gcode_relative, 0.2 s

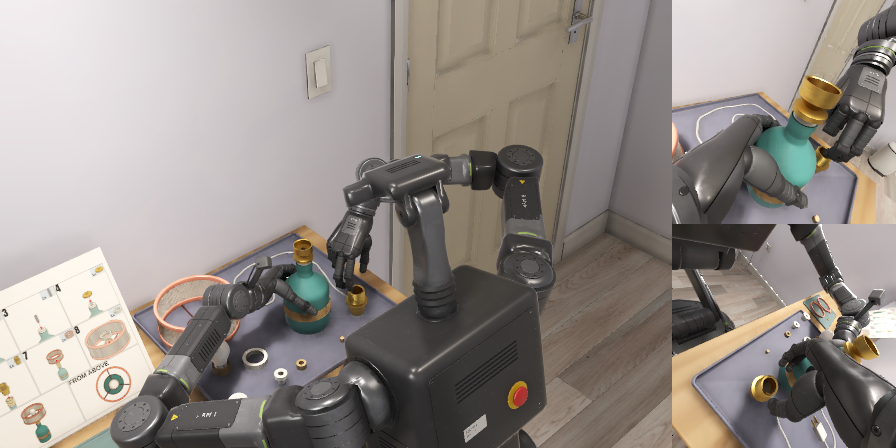R 441 -139 854, 0 1 -100, -31 95 1, 50, tips 15 14 124, 24 80 125, 6 79 125, -10 40 66, -22 39 59. L 484 -43 836, -40 -71 -58, -87 50 -2, 96, tips 15 10 124, 21 -107 122, 4 -102 126, -13 -102 123, -28 -100 104. Base. Camera -534 694 1910, 63 -51 -58, -65 -76 -3

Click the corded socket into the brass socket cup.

T1 G91 G1 X-1.1 Y0.4 Z-4.3 A-0.1 B-0.1 C0.7 S50.2
T2 G91 G1 X0.0 Y0.0 Z0.0 A0.0 B0.0 C0.0 S83.9
